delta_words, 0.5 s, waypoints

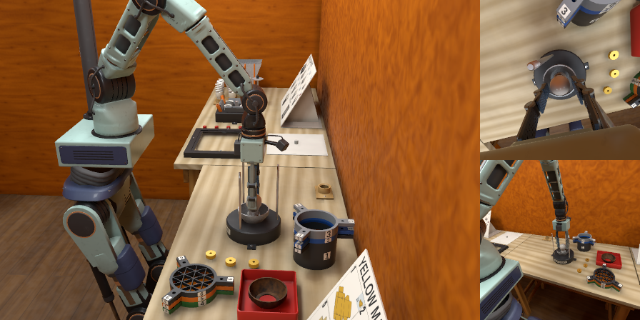R 33 608 1168, 0 100 0, -13 0 -99, 55. Base. Camera 718, 0 39 92, 100 1 0

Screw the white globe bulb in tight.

R down 1 ccw 41 close 16
